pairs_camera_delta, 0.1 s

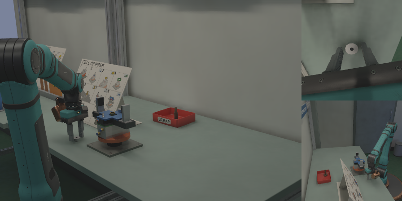R -307 148 1651, 4 96 26, -60 23 -77, 44. Camera 584, -4 -96 -26

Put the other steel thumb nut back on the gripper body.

position x=+0 y=+3 z=+0
